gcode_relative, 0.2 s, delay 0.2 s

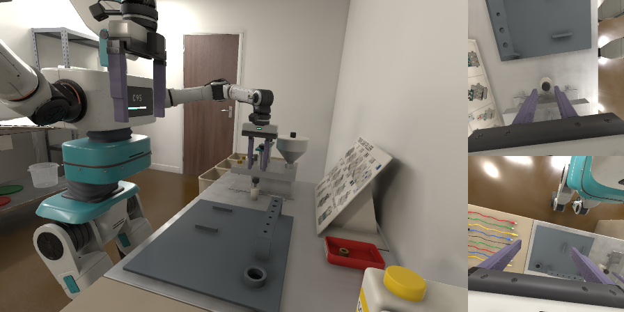R 331 -252 347, 0 0 -100, 0 100 0, 128. L 538 176 136, -1 1 -100, -100 8 1, 43. Base. Camera 637 -724 394, -20 95 -24, 97 22 6

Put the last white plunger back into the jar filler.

T2 G91 G1 X-0.2 Y-0.4 Z-1.0
